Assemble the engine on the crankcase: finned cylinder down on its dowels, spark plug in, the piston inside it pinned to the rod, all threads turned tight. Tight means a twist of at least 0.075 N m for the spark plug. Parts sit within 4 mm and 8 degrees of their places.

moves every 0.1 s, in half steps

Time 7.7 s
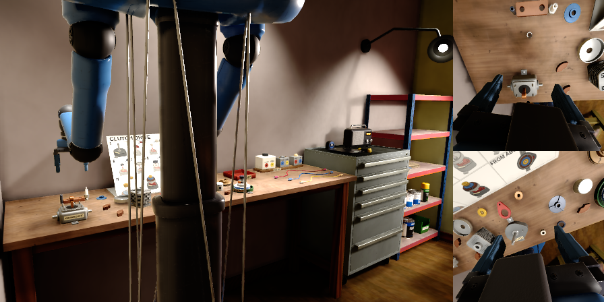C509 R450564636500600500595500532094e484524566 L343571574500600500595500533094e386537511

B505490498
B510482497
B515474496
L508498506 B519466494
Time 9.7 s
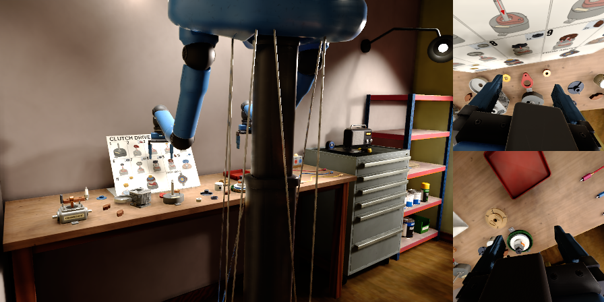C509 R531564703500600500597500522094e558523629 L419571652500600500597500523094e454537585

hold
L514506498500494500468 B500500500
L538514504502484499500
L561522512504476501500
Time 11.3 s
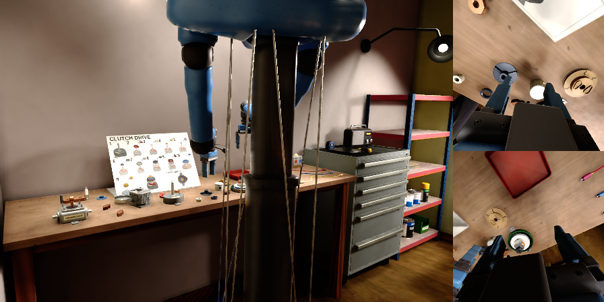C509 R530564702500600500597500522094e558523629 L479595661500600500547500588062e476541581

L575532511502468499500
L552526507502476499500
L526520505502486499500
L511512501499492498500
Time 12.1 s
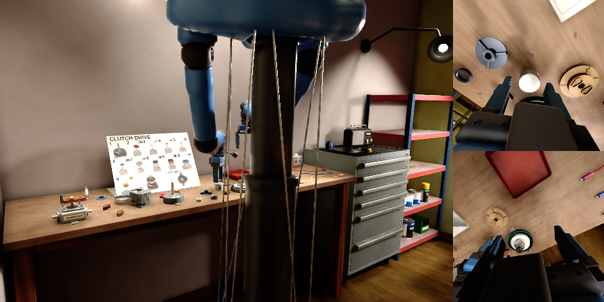C509 R530564702500600500597500522094e558523629 L491602663500600500529500596062e480540584

L500502500500508500500
L502504499500516500500
L502506501502522499500
L502510501502530499500
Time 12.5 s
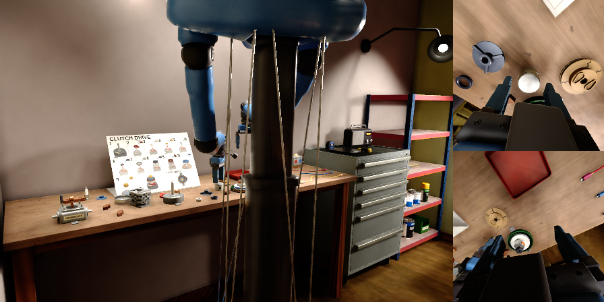C509 R530564702500600500597500522094e558523629 L492603663500600500539500592062e480540584

L502512499500534500500
L502512501500534500500
L502516501500532500500
L502520501500526500500
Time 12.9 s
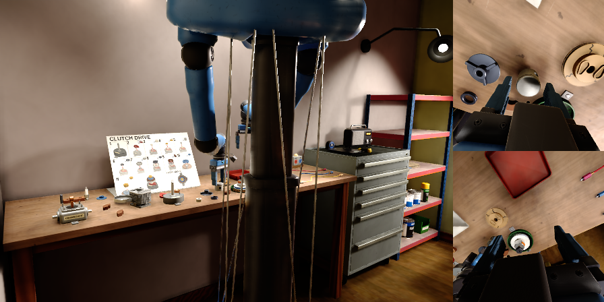C509 R530564702500600500597500522094e558523629 L492606663500600500561500579062e480540584

L500524500500516500500
L500524500
L500514500
L500504500
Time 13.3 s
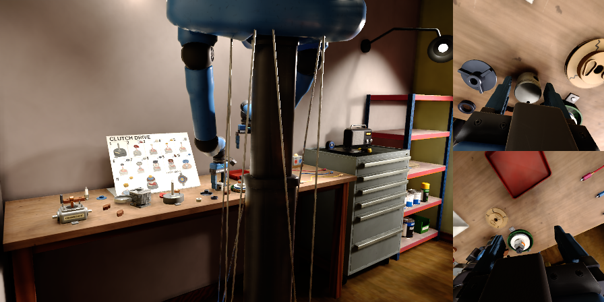C509 R530564702500600500597500522094e558523629 L492611663500600500567500574062e480539585

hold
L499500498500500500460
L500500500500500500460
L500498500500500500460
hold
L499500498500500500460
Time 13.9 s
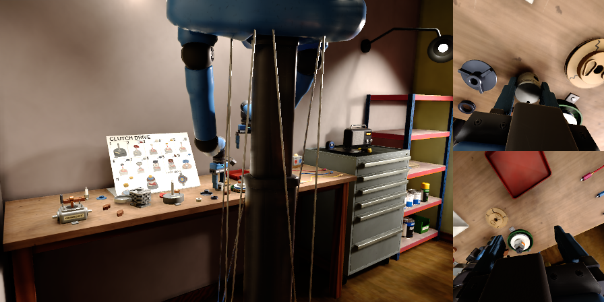C509 R530564702500600500597500522094e558523629 L492611663500600500567500574044e480540585

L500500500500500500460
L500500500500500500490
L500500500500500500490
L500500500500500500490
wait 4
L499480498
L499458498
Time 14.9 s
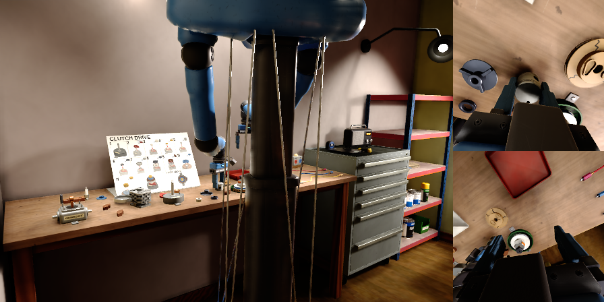C509 R530564702500600500597500522094e558523629 L492609663500600500567500574044e480540585

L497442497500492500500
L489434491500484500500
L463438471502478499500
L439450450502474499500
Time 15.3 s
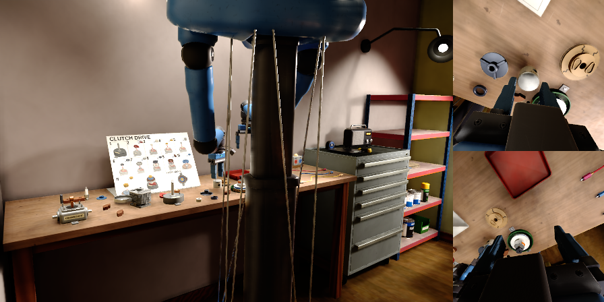C509 R530564702500600500597500522094e558523629 L488596660500600502559499581041e478542580

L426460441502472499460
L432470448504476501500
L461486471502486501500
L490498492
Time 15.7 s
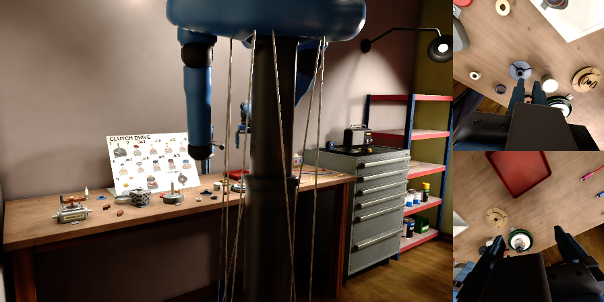C509 R530564702500600500597500523094e558523629 L475589650500600504545496589010e475545569

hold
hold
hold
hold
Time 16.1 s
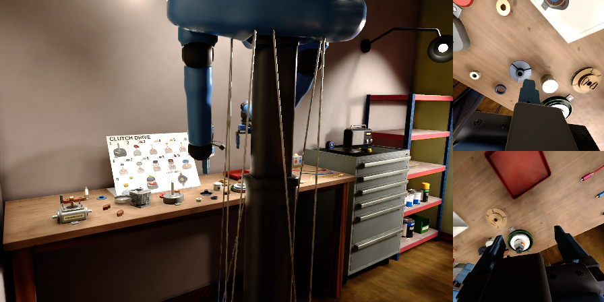C509 R531564702500600500597500522094e558523629 L476589651500600504544497590000e475545569

hold
L510506508500506500540
L524516518498512501540
L538526531498518501540
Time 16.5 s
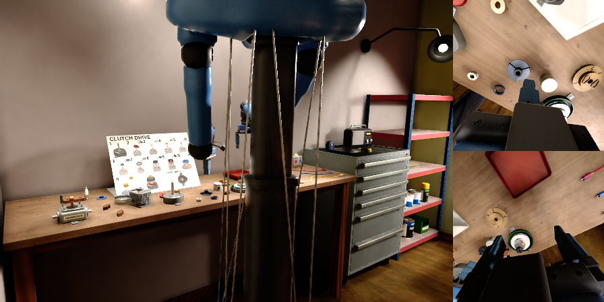C509 R530564702500600500597500523094e558523629 L478591652500600503548497587002e475545572

L548532539498522501540
L550536538496524501540
L545534535498524501531
L530526525499518498500
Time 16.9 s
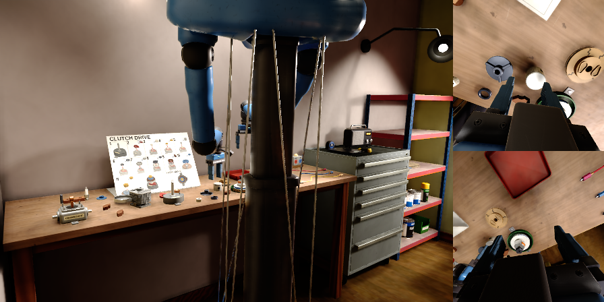C509 R530564702500600500597500522094e558523629 L488599661499600501563500577059e479541581

L515518510499510498500
L505510503500506500500
L502504501
hold
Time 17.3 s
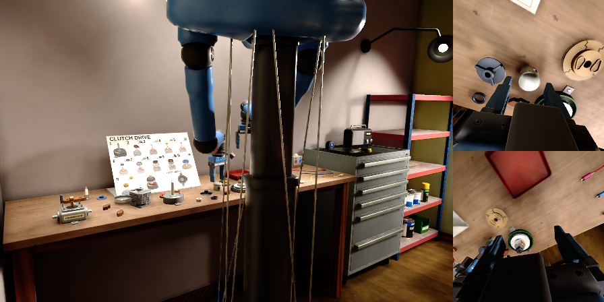C509 R530564702500600500597500523094e558523629 L490602662500600500567500574062e480540583

hold
L500512500
L500526500
L500530500
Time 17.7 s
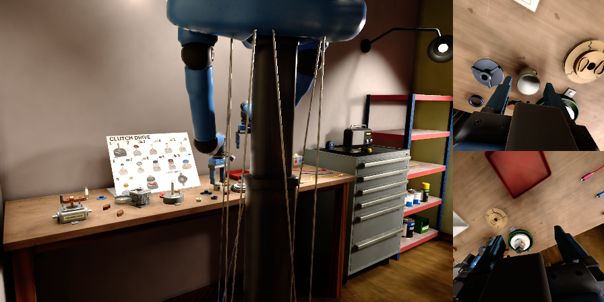C509 R530564702500600500597500522094e558523629 L491606663500600500567500574062e480540583

L500528500
L500524500
L500520500
L499512498
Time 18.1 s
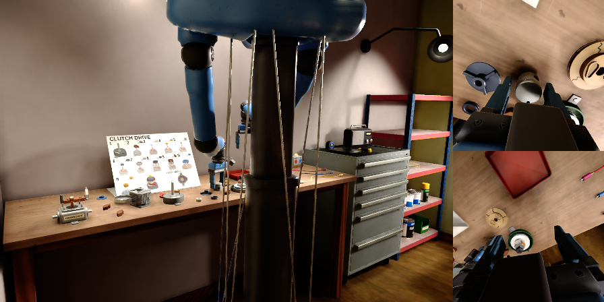C509 R530564702500600500597500522094e558523629 L490611663500600500567500574062e480540584

hold
hold
L500498500500500500460
L500498500500500500460
L500500500500500500460
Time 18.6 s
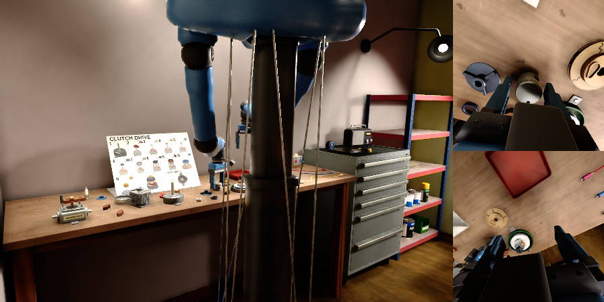C509 R530564702500600500597500522094e558523629 L490611663500600500567500574059e480540584

L502500499500500500460
L502500499500500500460
L500500500500500500490
L500500500500500500490
L500500500500500500490
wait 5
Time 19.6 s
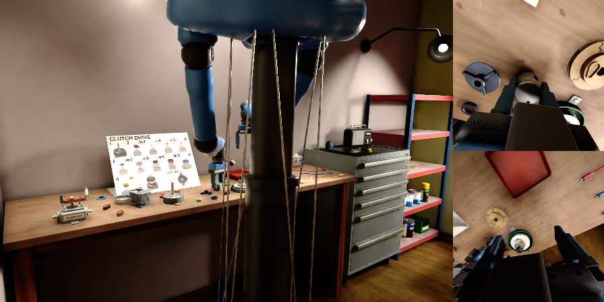C509 R530564702500600500597500522094e558523629 L491611663500600500567500574044e480540584

L500480500
L499458498500498500500
L495442497500492500500
L487434489500486500500
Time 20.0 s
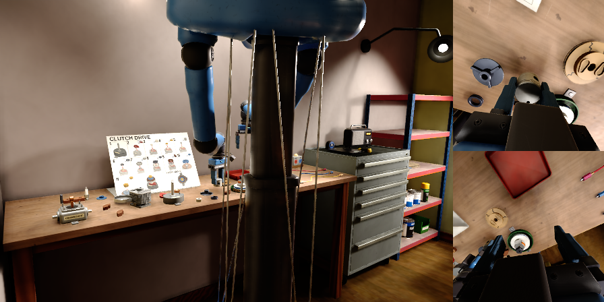C509 R530564702500600500597500522094e558523629 L490605662500600500566500575044e479541583

L465438470500478500500
L441448452502474499500
L427460443504472499500
L422466440504472499500
